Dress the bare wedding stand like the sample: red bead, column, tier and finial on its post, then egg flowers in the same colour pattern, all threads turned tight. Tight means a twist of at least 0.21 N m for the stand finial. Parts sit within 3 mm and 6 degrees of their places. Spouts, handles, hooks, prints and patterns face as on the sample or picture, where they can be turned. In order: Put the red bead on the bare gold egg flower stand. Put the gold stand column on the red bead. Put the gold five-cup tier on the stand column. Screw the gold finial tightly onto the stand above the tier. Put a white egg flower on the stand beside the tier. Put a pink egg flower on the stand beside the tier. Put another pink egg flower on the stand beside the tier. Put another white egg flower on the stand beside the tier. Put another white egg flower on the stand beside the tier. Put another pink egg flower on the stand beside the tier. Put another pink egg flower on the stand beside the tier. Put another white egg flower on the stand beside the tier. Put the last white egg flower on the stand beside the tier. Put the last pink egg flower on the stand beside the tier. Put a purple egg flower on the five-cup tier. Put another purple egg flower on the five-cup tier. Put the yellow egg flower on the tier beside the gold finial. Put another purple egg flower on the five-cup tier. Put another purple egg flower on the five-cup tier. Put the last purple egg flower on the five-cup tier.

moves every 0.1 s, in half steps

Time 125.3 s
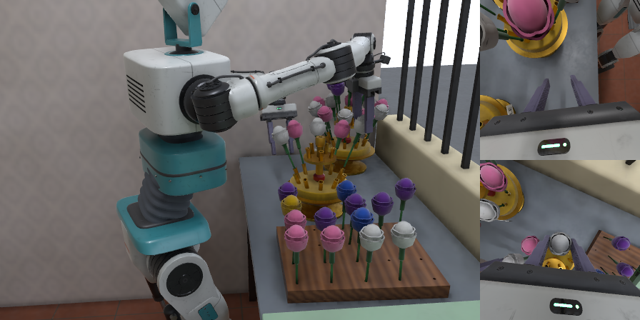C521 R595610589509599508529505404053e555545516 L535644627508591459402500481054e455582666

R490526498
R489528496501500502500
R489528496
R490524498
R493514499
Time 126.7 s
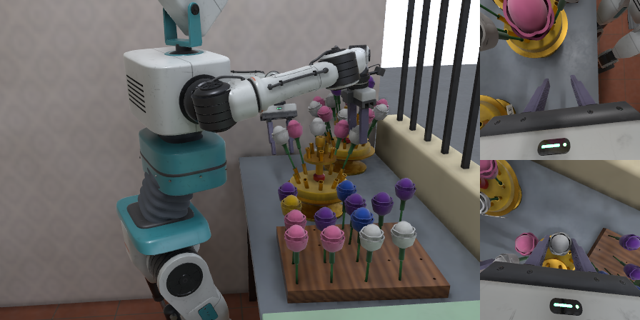C521 R591618588509599508529505404053e557548513 L535644627508591459402500481054e455582666

R501500502500500500517
hold
R500500500
hold
hold
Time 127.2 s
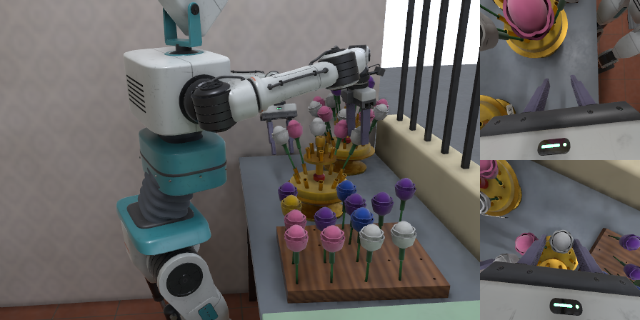C521 R591618588509599508529505404070e557548513 L535644627508591459402500481054e455582666

hold
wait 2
R505484502
R512466503
R518448505500502500500
R520436504500508500500
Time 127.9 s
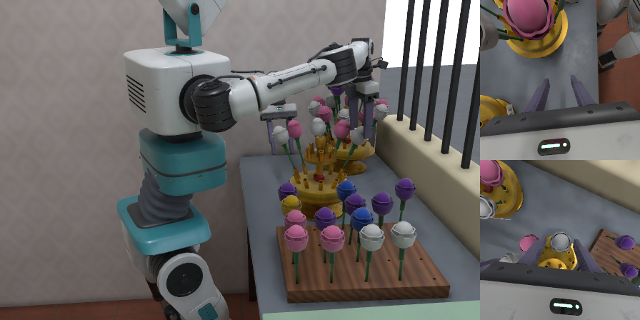C521 R594611588509599508528505404070e556546515 L535644627508591459402500481054e455582666

R513432500497518499500
R502440495495530498500
R493454485495536498500
R487470473497536497500
R478490462497536497500
